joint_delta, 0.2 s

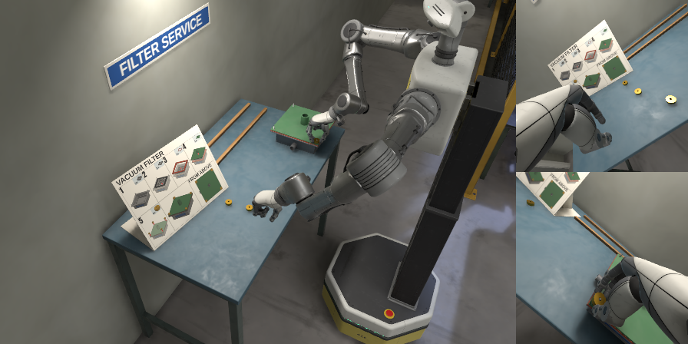R joints 75 39 -121 131 11 -78 128, 458 -64 101, -1 1 -100, 99 12 -1, 19, tips 15 32 134, 26 67 136, 6 66 135, -11 46 60. L joints 27 108 -82 123 -12 -18 111, 422 504 174, 0 0 -100, -100 0 0, 9, tips 16 -33 134, 16 -69 135, 7 -47 80, -11 -44 71. Torso joints 855. Base. Camera 11 1354 1250, 34 -65 -68, -88 -47 0

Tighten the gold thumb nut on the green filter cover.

R448434602491666285675485t501524492i497486495m500489495r500499500 L500500500501499499501499t500500500i500499500m500500500r500499500 B500500500
